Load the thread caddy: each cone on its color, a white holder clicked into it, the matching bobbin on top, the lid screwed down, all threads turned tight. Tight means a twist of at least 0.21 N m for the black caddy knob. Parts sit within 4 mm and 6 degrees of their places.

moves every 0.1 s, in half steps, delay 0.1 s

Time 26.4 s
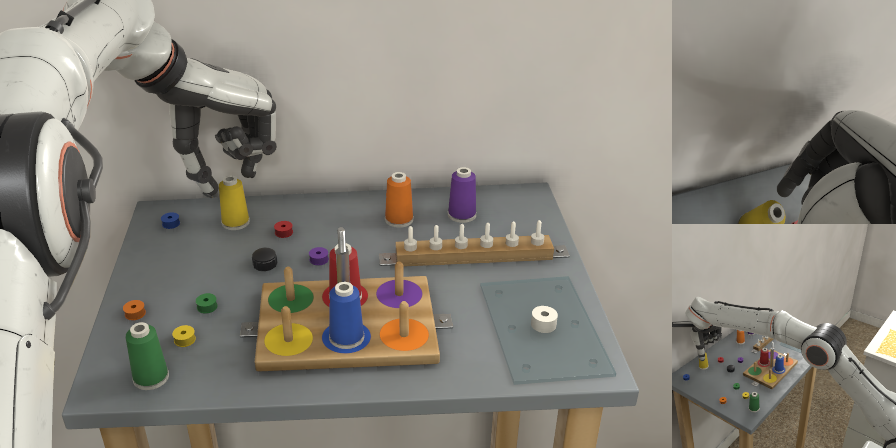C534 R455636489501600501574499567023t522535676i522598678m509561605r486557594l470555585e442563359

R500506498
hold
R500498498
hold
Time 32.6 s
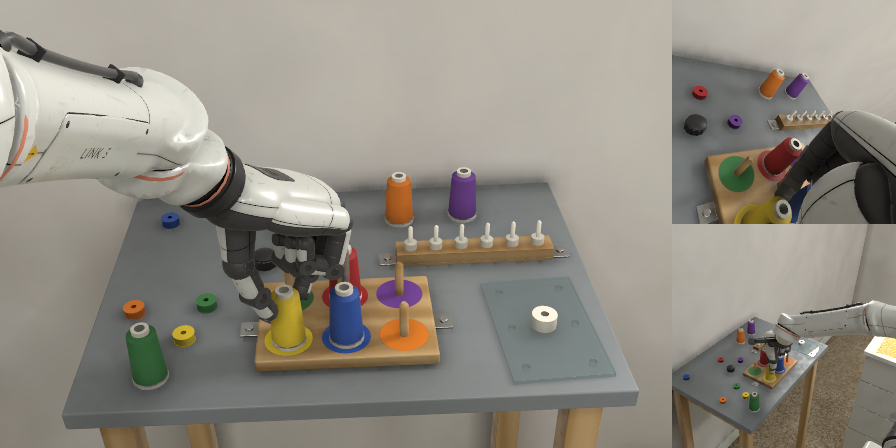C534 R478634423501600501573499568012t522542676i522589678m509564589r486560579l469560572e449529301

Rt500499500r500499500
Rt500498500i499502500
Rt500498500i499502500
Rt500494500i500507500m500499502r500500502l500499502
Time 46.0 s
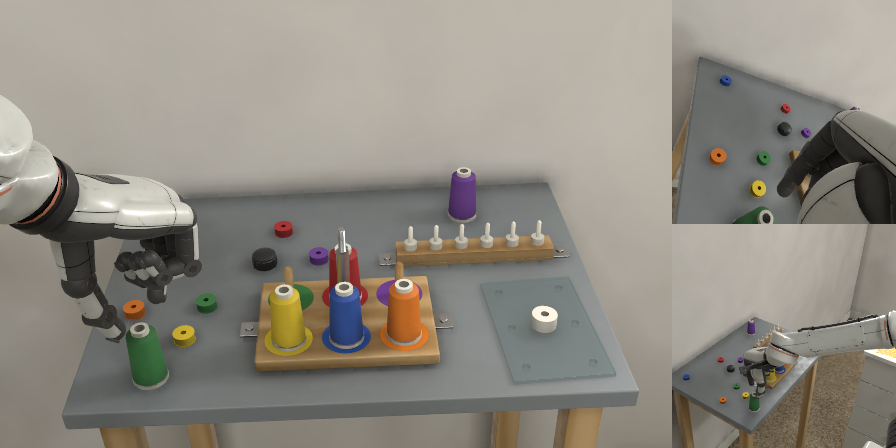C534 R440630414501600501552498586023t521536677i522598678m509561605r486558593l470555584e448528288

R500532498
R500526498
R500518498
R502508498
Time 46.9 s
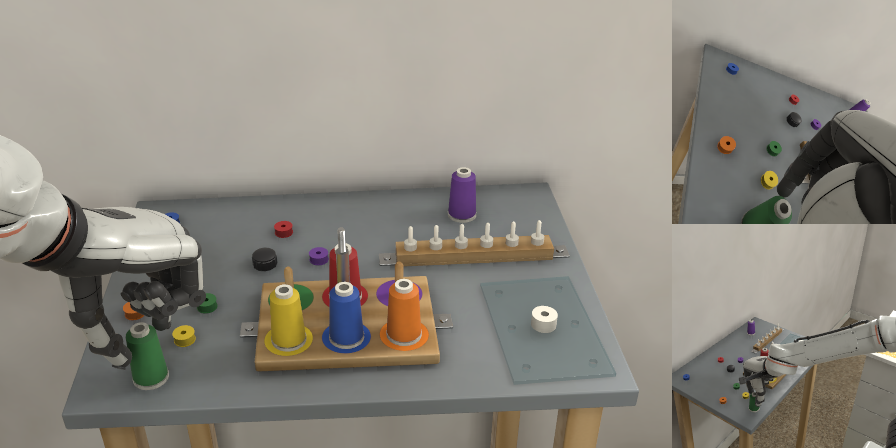C534 R440638414501600501552498586022t521536677i522598678m509561605r486558593l470555584e447528292

Ri500494500
Rt500505500i500493500
Rt500505500i500493500
Rt500501499i500497499
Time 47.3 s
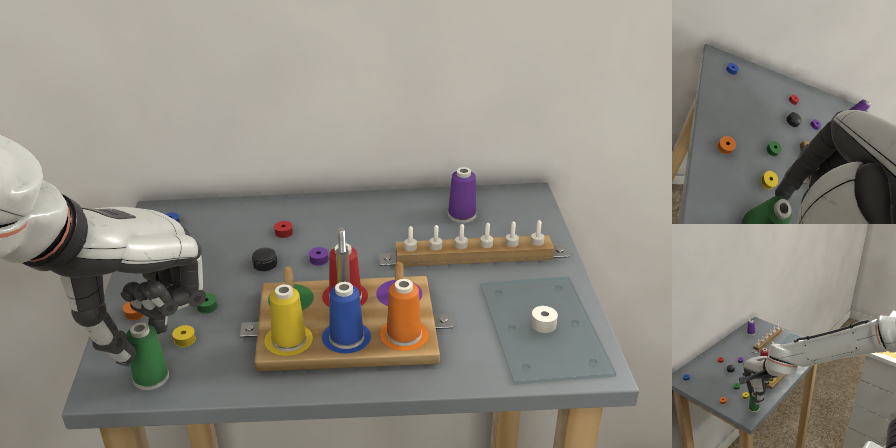C534 R440638414501600501552498586013t522541677i522592679m509561605r486558593l470555584e447528292

Rt501506498i501493498m500500499r500500499l500500499
Rt501512496i502488496m500500496r500500496l501501497
Rt501517496i502485496l501501496
Rm500500495r500500496l501501496
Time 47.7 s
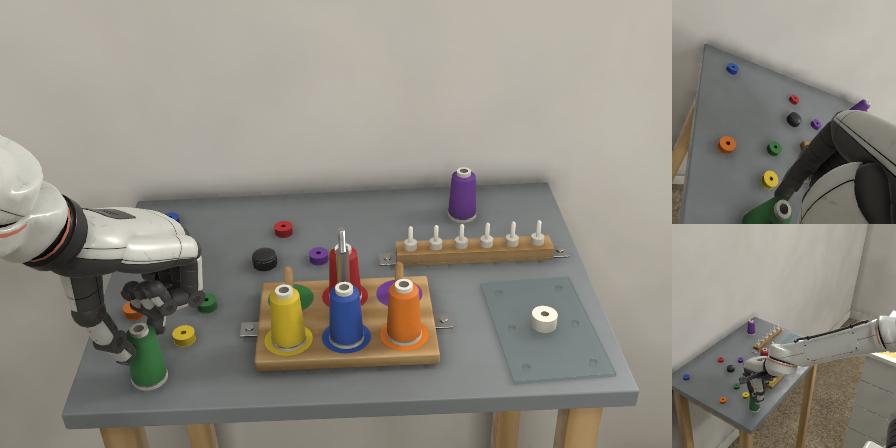C534 R440638414501600501552498586012t521542676i522589678m509562603r486558591l470556582e447528292

R502494498t502516496m500500495r500500496l501501496
R502480500500498500500r500500496
R508462504500492500500m500500496r500501496l500501497
R525454517500482500500m500500496r500501496l500501497
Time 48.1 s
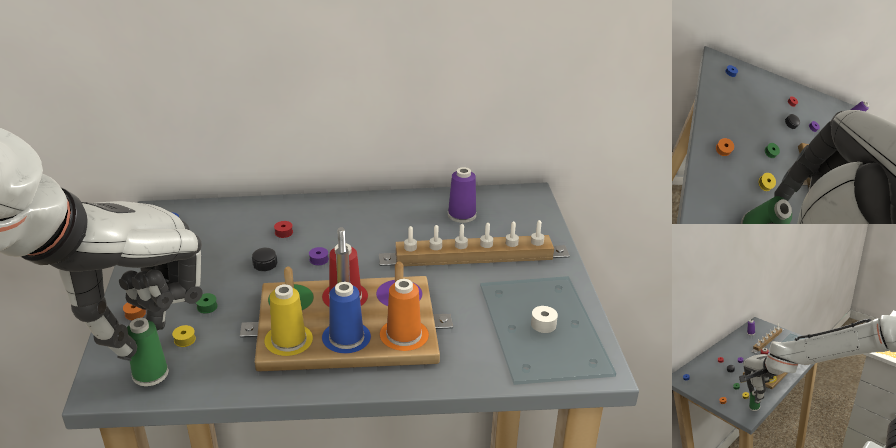C534 R440636414501600501551498586011t521543676i522589678m509562597r486558586l470557578e447528291

R542456528500472502500
R548464533500468502500t503515496m500500496r499501496l500501497
R546472533500466500500m500500496l500501497
R542478528500468500500
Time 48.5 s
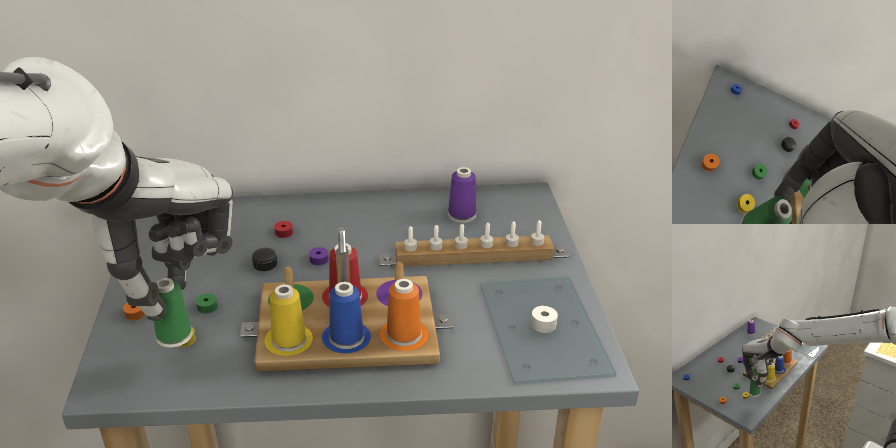C534 R448627420500600501532499595011t521543676i522589678m509562593r486559582l470558574e448528289

R541482526502468500500m500501497r500502498l500501499
R539482524502470500500
R539486524502470500500
R537486526502468500500
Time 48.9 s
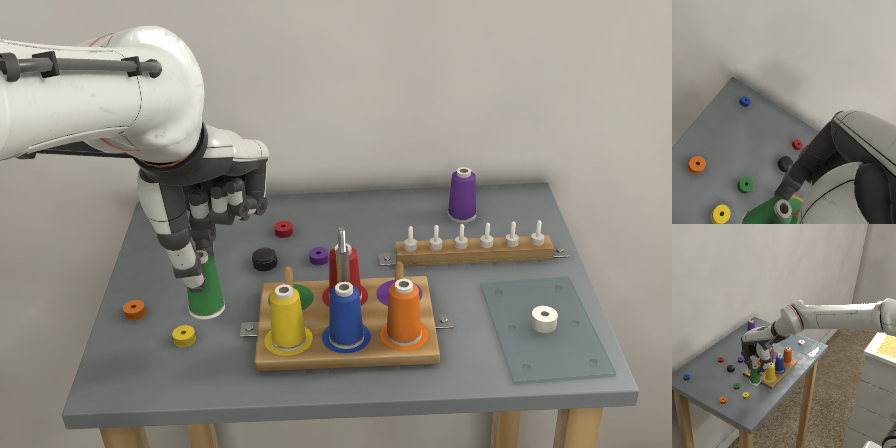C534 R457623426500600501508499600012t521543676i522589678m510563589r486561580l469560572e448528293

R540486528502466500500
R544486531502466500500
R548488533502464500500
R550488535502464500500
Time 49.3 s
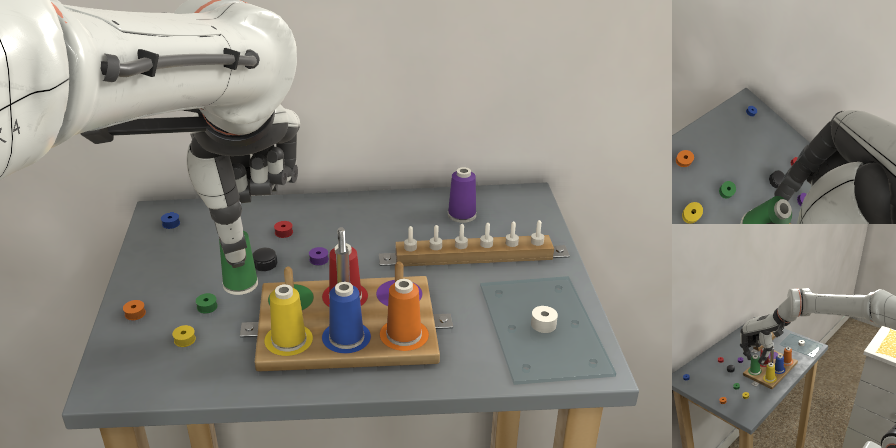C534 R466621433499600502483498598012t521543676i522589678m510563589r486561580l469560572e451529302

R548490533500470500500
R544496531500478500500
R533502522500484500500
R517510511
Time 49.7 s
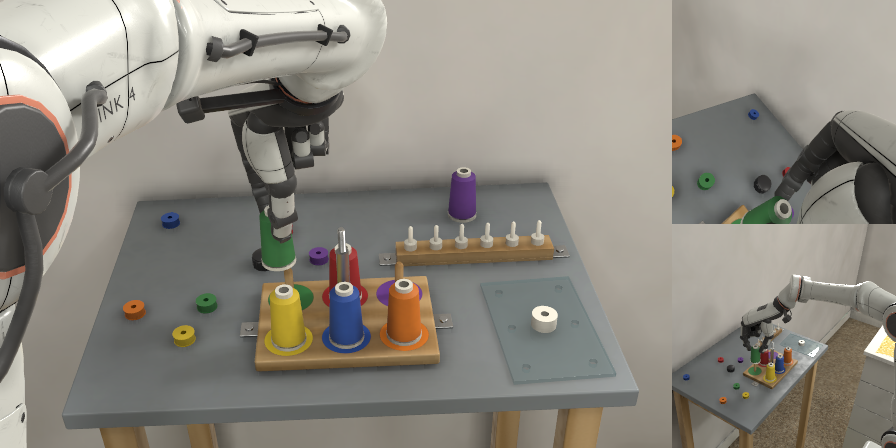C534 R476619440499600502462498593012t521543676i522589678m510563589r486561580l469560572e457532315

R508508502502498500500
hold
hold
hold
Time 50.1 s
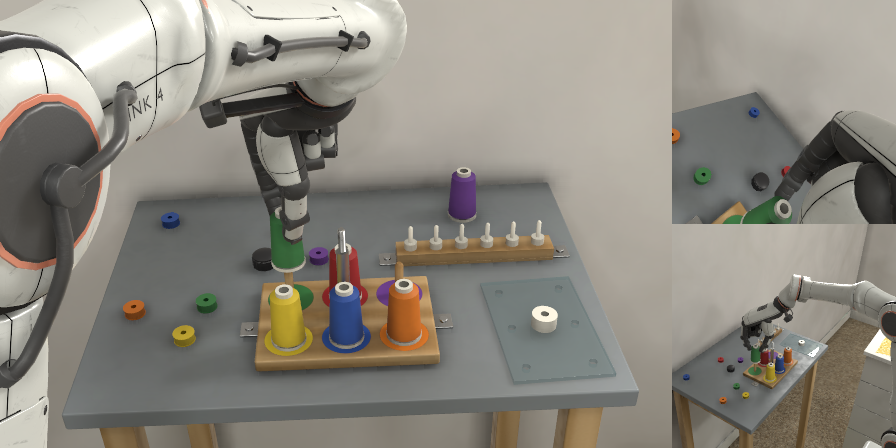C534 R477621441499600502460498592012t521543676i522589678m510563589r486561580l469560572e459534318

R498498498
hold
hold
R498498498
hold
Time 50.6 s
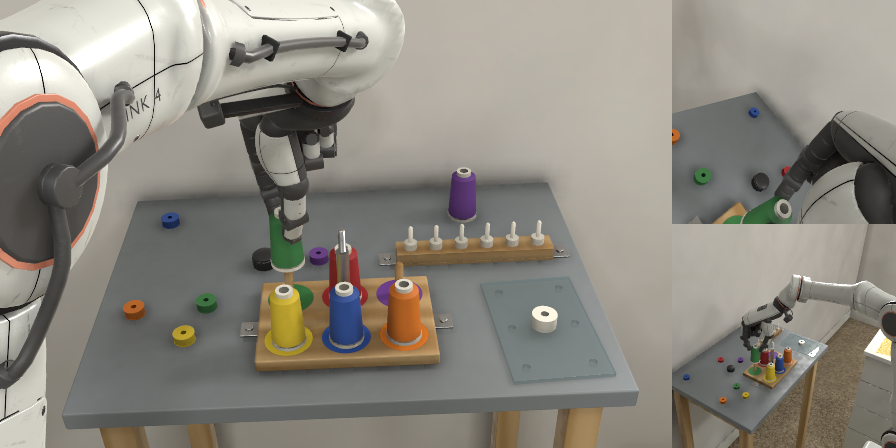C534 R477621441499600502460498592012t521543676i522589678m510563589r486561580l469560572e459534318

hold
hold
R500510496
R500526498
R500538498
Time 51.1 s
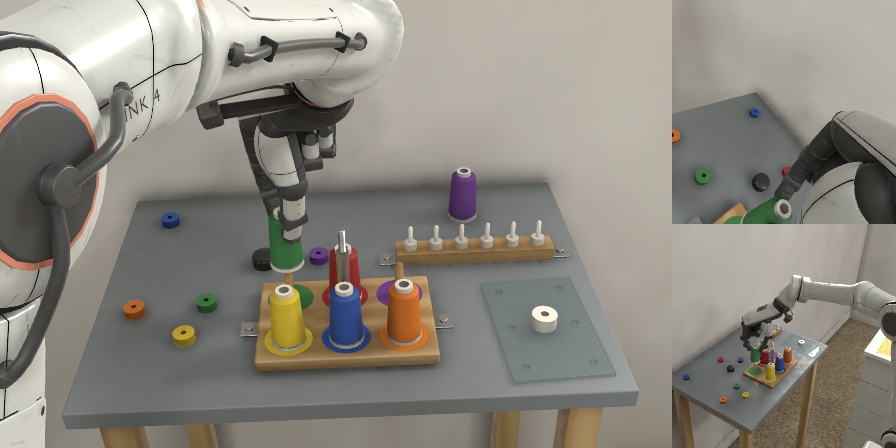C534 R477622441499600502460498592012t521543676i522589678m510563589r486561580l469560572e459534318

R500538498
R498536498
R500530498
R500524496
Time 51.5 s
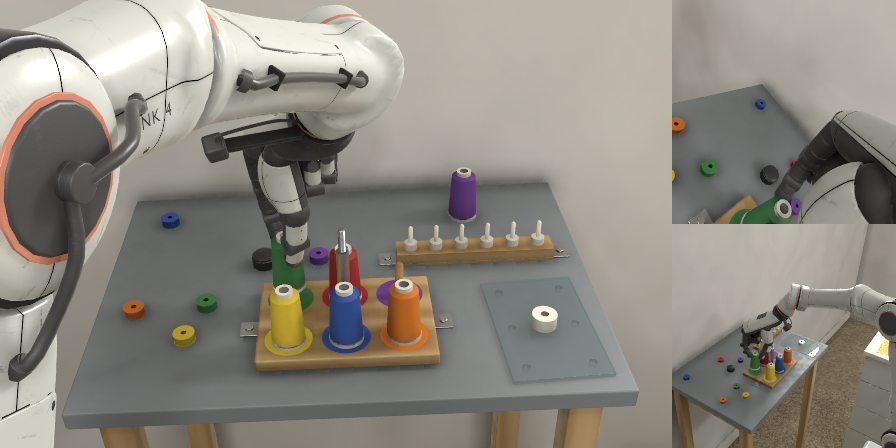C534 R477630441499600502460498592012t521543676i522589678m510563589r486561580l469560572e460534320

R500514498
R498506498
hold
R500500498
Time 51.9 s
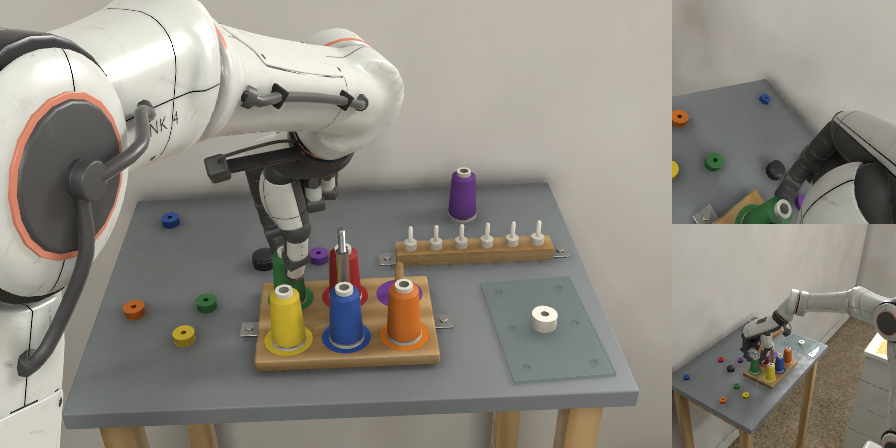C534 R477634441499600502460498592012t521543676i522589678m510563589r486561580l469560572e460535321

hold
Rt502511497i501489497m500501500
R500498498t501504499i501496499
Rt500499500i500501500m500499500
Rt500499500m500499500
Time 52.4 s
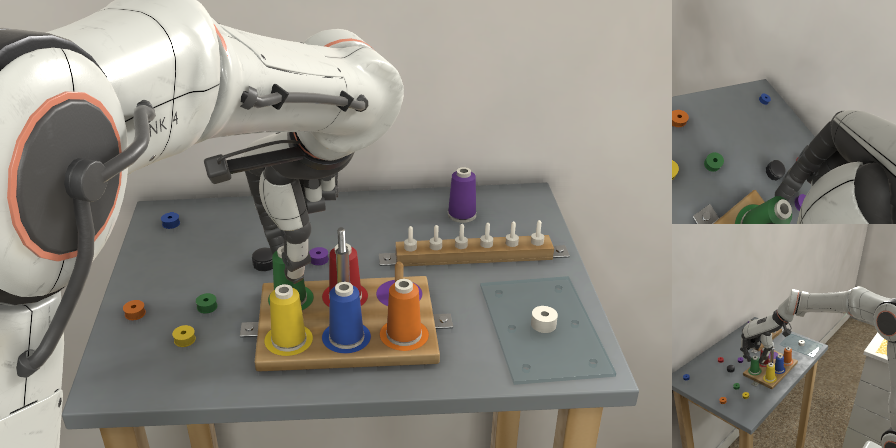C534 R477634441499600502460498592013t521542676i522589678m510564589r486561580l469560572e460535321

Rt500498500i500502500
Rt500498500i500502500
Rt500495500i500506500m500500503r500499502l500499502
Rt500495500i499506500m500499508r500498506l500500504
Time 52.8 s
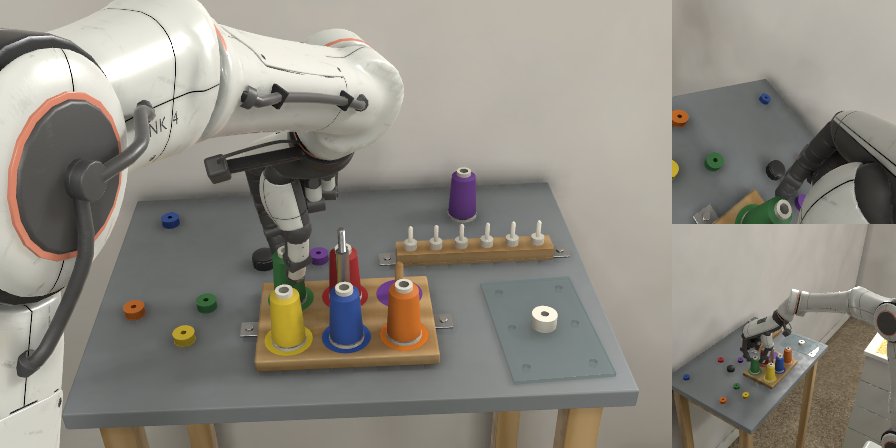C534 R477634441499600502460498592016t521540677i522592678m510563589r486561580l469560572e460535321

Rm499499508r500498505l500498505
Rm499500509r500498510l501497508
Rm500500503
Rm500500503r500499506l500500504
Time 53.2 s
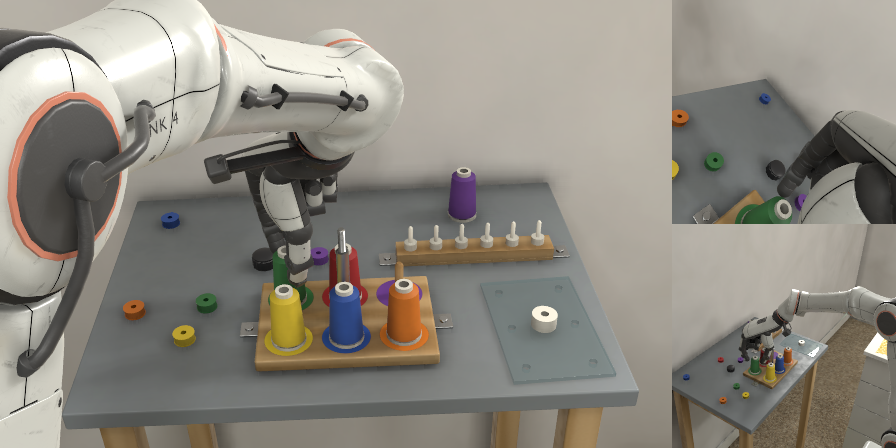C534 R477634441499600502460498592023t521535677i521598679m509561597r486558586l469557578e460535321

R500494498m500500503r500500503l501500502
R500476498m499502505l501500502
R502456500m500500503
R510444507500506500500m500500503l500499502
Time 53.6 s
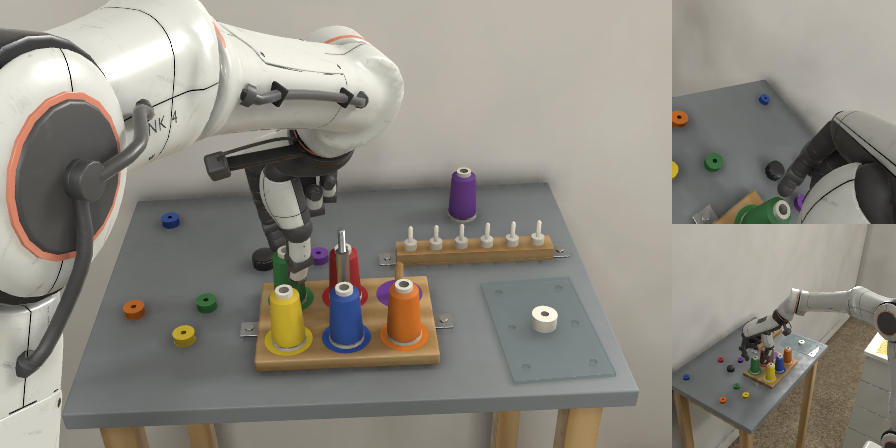C534 R477633441499600502460498592023t521535677i521599679m509561602r486557593l470556583e460535320

R523442517498512502500m500500503
R544456535498522504500
R565470552500532504500
R571486556500536504500
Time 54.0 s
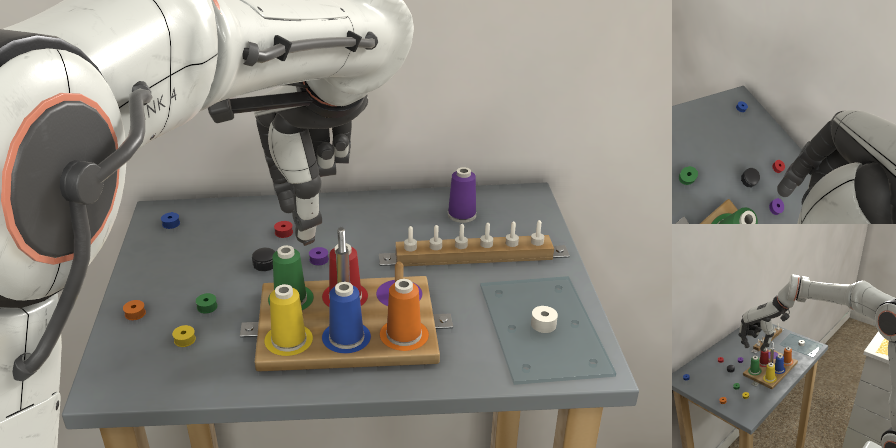C534 R482621445498600501469498595024t521535677i521599679m509562605r486557593l469555585e461535321

R567492554500538502500
R563500550502538502500
R559502547502538502500
R558504545502538502500
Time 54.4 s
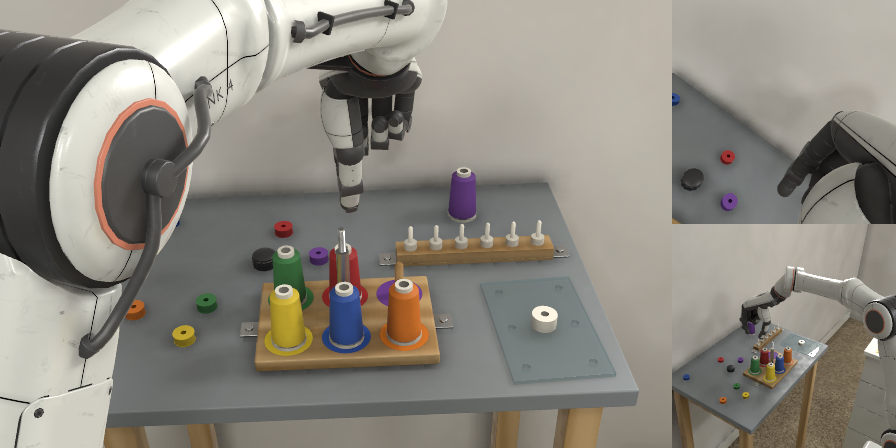C534 R497620457495600501496499600024t521535677i521599679m509562605r486557593l469555585e466540330

R555504547502538502500
R557506547502538502500
R557508547504538500500
R557510547504538500500
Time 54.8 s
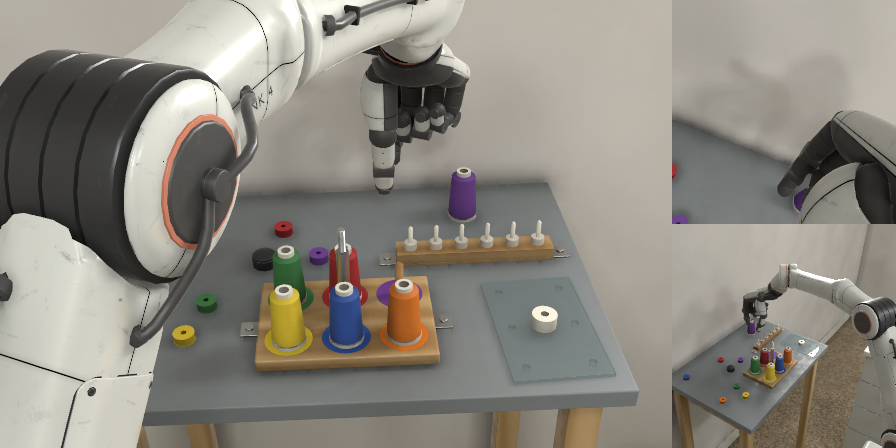C534 R509621468492600502525500597024t521535677i521599679m509562605r486557593l469555585e470546338

R559512549504538500500
R565516552502538500500
R565518554502536500500
R557518547504528500500
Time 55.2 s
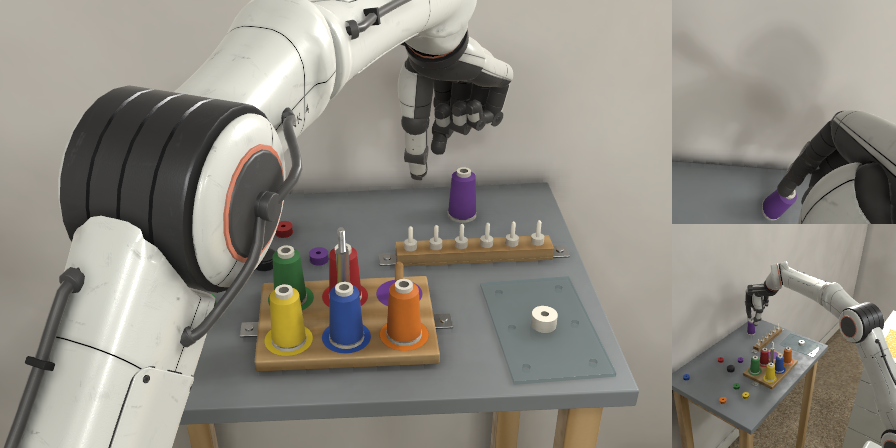C534 R523624479491599506551500586024t521535677i521599679m509562605r486557593l469555585e474557349

R548518539504520498500
R531518526502512498500
R513518513502506498500
hold
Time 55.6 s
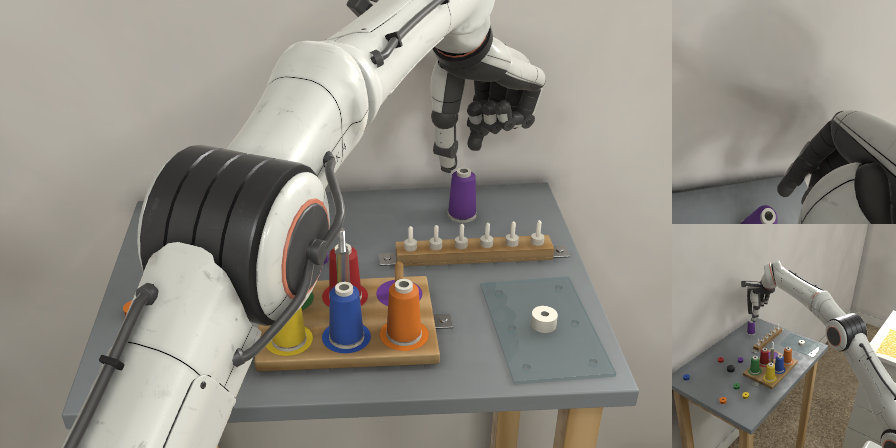C534 R533628487491599508564500577024t521535677i521599679m509562605r486557593l469555585e479571359

R500500500
hold
R498500498500500500500
R498500498
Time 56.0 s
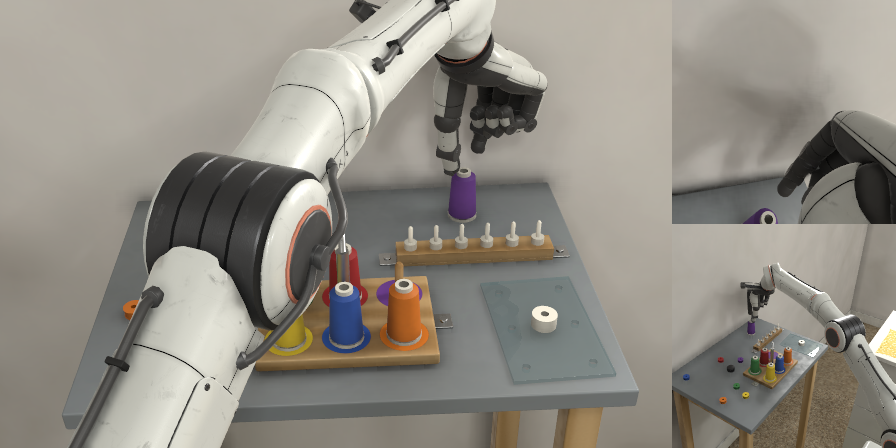C534 R534629488492599509565499576024t521535677i521599679m509562605r486557593l469555585e479572359

R498510498
R500524498
R500534498
R500534498
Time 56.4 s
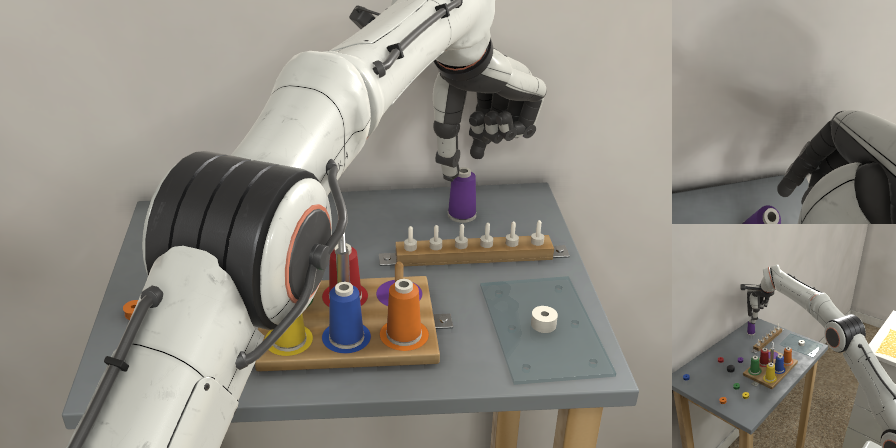C534 R533632488491599509565499576024t521535677i521599679m509562605r486557593l469555585e479572359

R498526498
R498516498
R498506498
hold
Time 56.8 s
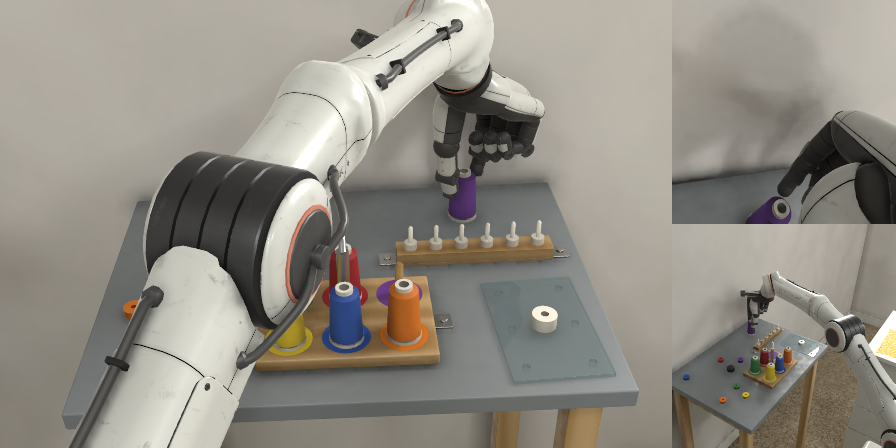C534 R533638488492599509565499576024t521535677i521599679m509562605r486557593l469555585e479572359

hold
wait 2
R500498498t500505500i500493499
hold
Ri500493500
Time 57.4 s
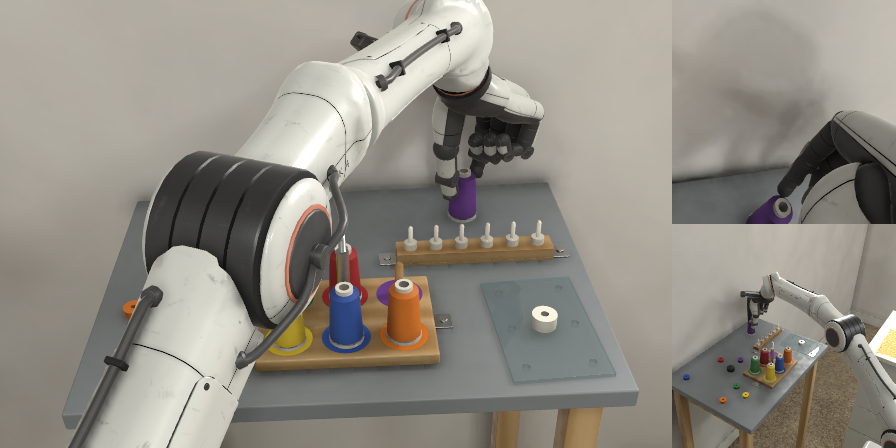C534 R533639488492599509565499576022t521536677i521598678m509562605r486557593l469555585e479572359

Rt500504500i500495500
Rt500504500i500495500
Rt500499500i500498500
Rt501505498i501493498m500500499r500500499l501500499
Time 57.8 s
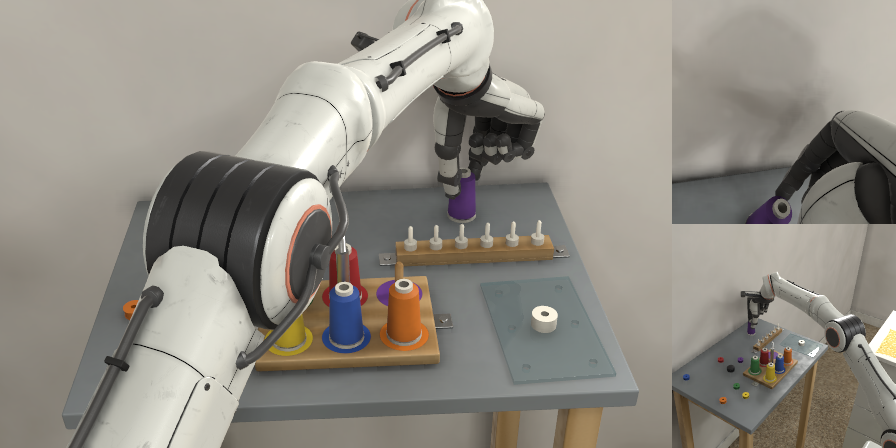C534 R534639488492599509565499576015t521540677i521591678m509562605r486557593l469555585e479572359

Rt501510497i502488496m500499495r500500496l501501496
Rt501516496i502485495
Ri502487496m500500495r500500496l501501496
Rm500500495r500500496l501501496
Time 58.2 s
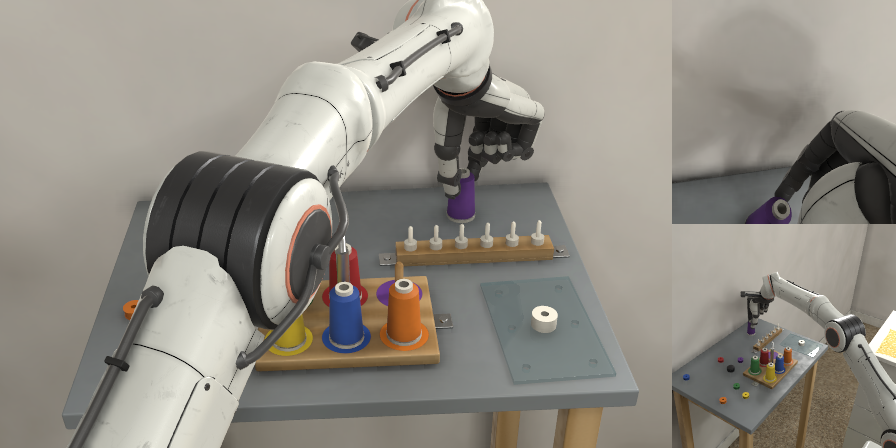C534 R534639488492599509565499576013t521540676i522589677m509562602r486557590l470556582e479572359

Rr500500496
R498488498m500500496r500501496l500501497
R498470498m500500496r499501496l500501497
R493452486
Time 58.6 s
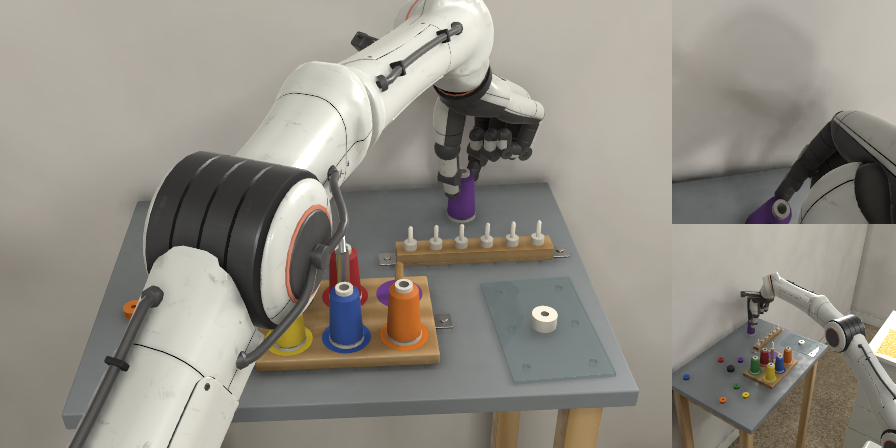C534 R534638488492599509565499576013t521541676i522589678m509562597r486558586l470557578e479572359

R482440463m500500496r499501496l500501497
R469440440m500500496l500501497
R460448426
R457464417498498500500m500501497r500502498l500501498
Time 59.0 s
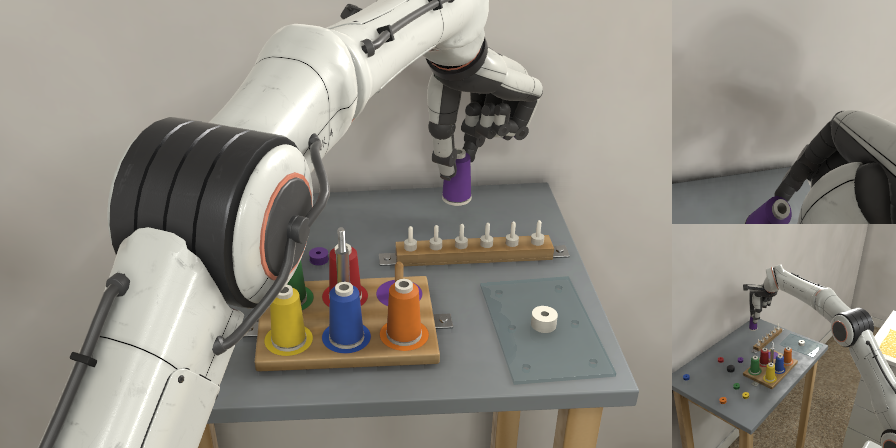C534 R530627481492599510565498576013t521541676i522589678m509562592r486559581l469559574e476560351

R455472415
R455478413498498502500
R453482411
R455488413
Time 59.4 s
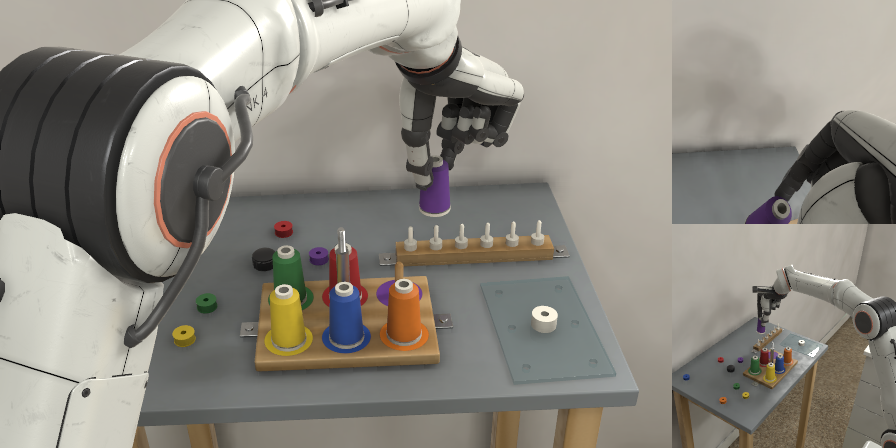C534 R521621463492599510564497577013t521541676i522589678m509563589r486560580l469560572e468543334

R458492422
R464498432
R471502444
R482508463
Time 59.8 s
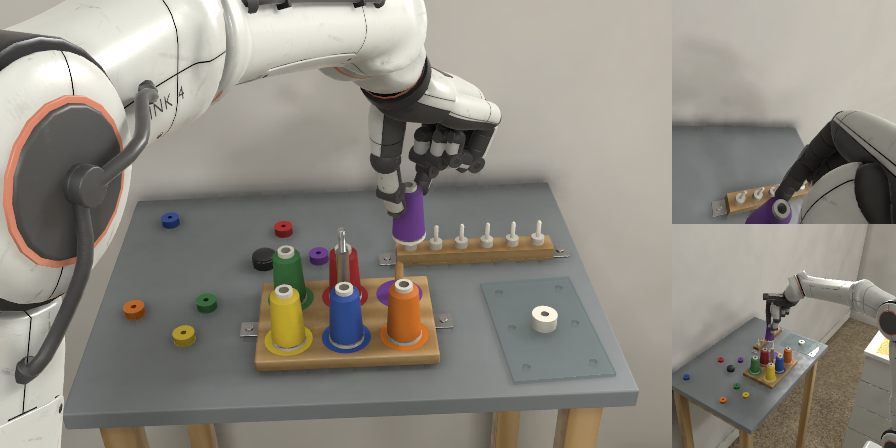C534 R512619446492599510564497577013t521541676i522589678m509563589r486560579l469560572e460534318

R491510479
R496510492498498502500
hold
hold
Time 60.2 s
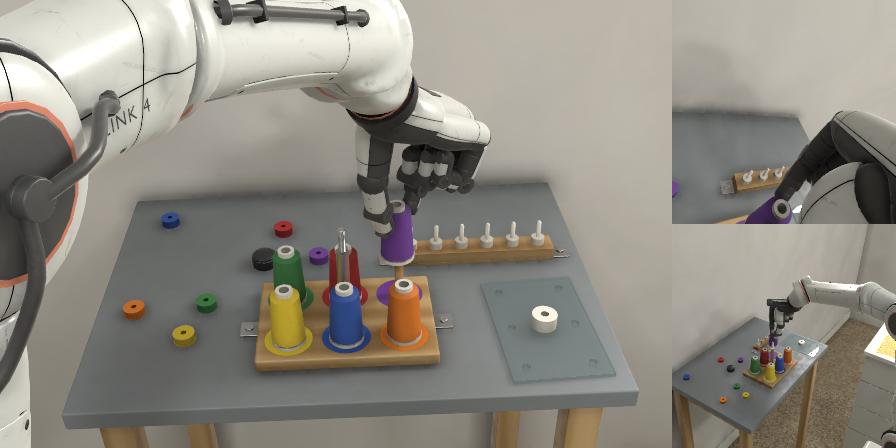C534 R509621441491599509564498577013t521541676i522589678m509563589r486560579l469560572e458532314

hold
hold
hold
R500512498
R502528496
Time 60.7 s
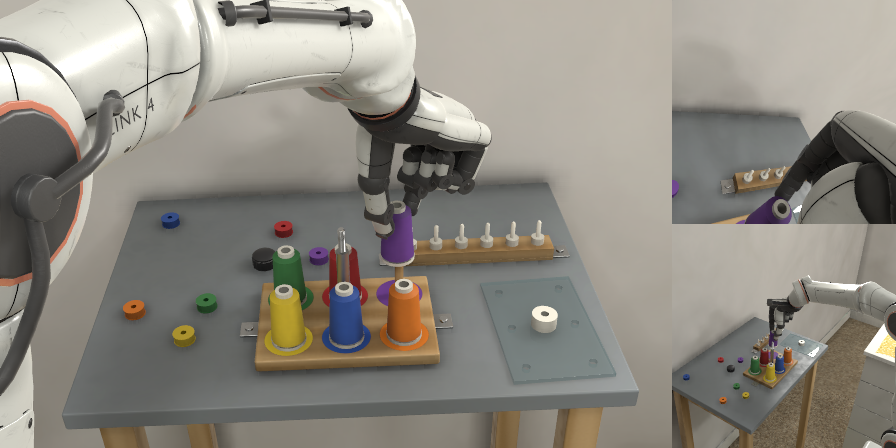C534 R509621441491599509563499577013t521541676i522589678m509563589r486560579l469560572e458532314

R502538496
R502538498
R500536498
R500530498
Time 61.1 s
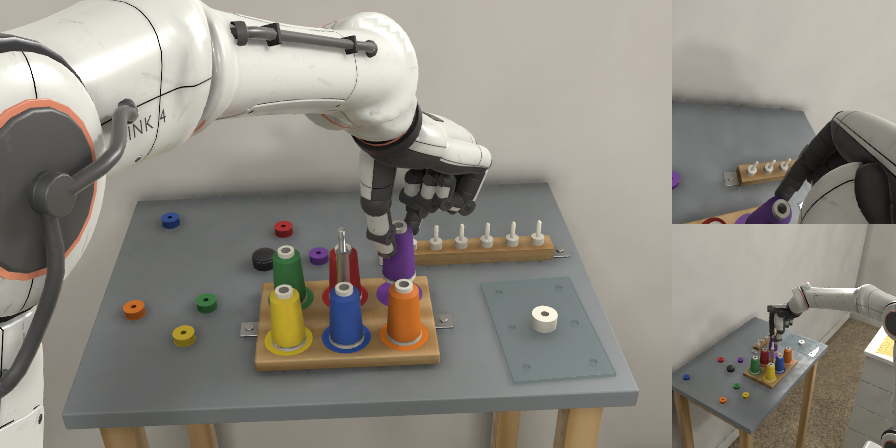C534 R510629441491599509563499577013t521541676i522589678m509563589r486560579l469560572e459533316

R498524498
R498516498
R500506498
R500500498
